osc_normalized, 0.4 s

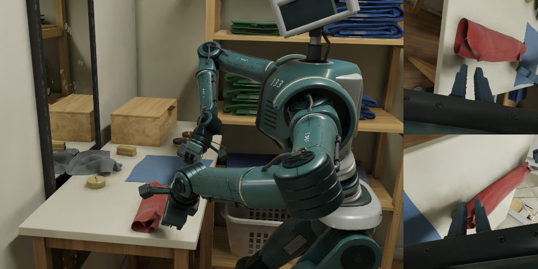R 383 9 38, 38 55 -75, -9 82 56, 14. L 371 216 40, 37 -55 -75, -7 -82 57, 13. Base. Camera 191 1116 542, 11 -95 -30, -99 -12 2

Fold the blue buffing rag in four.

[-0.031, -0.061, 0.086, -0.015, 0.085, -0.053, 0.75, -0.038, 0.062, 0.090, 0.006, 0.094, 0.059, 0.76, 0.000, 0.000, 0.000]
